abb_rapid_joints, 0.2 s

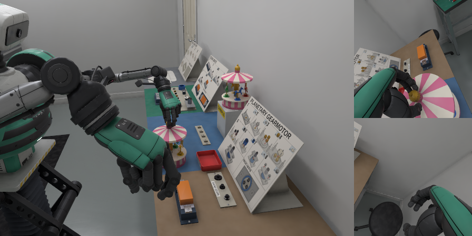R joints 133 77 -109 102 -98 78 -146, 497 -400 1210, -1 -1 -100, 98 -18 0, 34, tips 15 22 124, 24 72 126, 6 71 125, -10 40 66, -21 39 60. L joints 43 60 -34 94 94 -74 -46, 493 285 994, 0 1 -100, -44 90 1, 26, tips 15 -27 124, 24 -68 125, 6 -68 125, -10 -40 62, -21 -39 56. Torso joints 323. Base. Camera 561 -768 1512, -3 90 -43, 100 1 -4
T_ROB_R: MoveAbsJ [133.1,77.4,-108.6,101.6,-98.1,77.9,-146.2], vmax, fine, tool0;
T_ROB_R: g_MoveTo 34.1;
T_ROB_R: Set_thumb [15.0,22.3,124.1];
T_ROB_R: Set_index [24.2,71.6,125.7];
T_ROB_R: Set_middle [5.8,71.1,125.2];
T_ROB_R: Set_ring [-10.0,40.3,65.9];
T_ROB_R: Set_little [-21.0,39.1,59.8];
T_ROB_L: MoveAbsJ [43.3,60.4,-34.2,93.5,93.7,-74.1,-45.7], vmax, fine, tool0;
T_ROB_L: g_MoveTo 26.3;
T_ROB_L: Set_thumb [14.8,-26.6,124.0];
T_ROB_L: Set_index [23.8,-67.7,125.0];
T_ROB_L: Set_middle [6.2,-68.1,125.2];
T_ROB_L: Set_ring [-10.1,-40.2,62.2];
T_ROB_L: Set_little [-21.5,-39.3,56.0];
Set_torso [322.6];
Set_base [0.0,0.0,0.0];

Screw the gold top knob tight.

T_ROB_R: MoveAbsJ [133.0,77.3,-108.7,101.6,-98.2,77.9,-146.2], vmax, fine, tool0;
T_ROB_R: g_MoveTo 34.2;
T_ROB_R: Set_thumb [15.1,22.3,124.1];
T_ROB_R: Set_ring [-10.1,40.4,65.5];
T_ROB_R: Set_little [-20.6,39.1,59.8];
T_ROB_L: MoveAbsJ [37.3,67.6,-33.6,106.2,79.7,-61.0,-12.0], vmax, fine, tool0;
T_ROB_L: g_MoveTo 26.9;
T_ROB_L: Set_thumb [14.9,-26.4,124.0];
T_ROB_L: Set_index [23.7,-67.6,125.0];
T_ROB_L: Set_middle [6.1,-67.4,125.1];
T_ROB_L: Set_ring [-10.1,-40.2,64.1];
T_ROB_L: Set_little [-20.7,-38.8,58.1];
Set_base [0.0,-0.1,0.0];
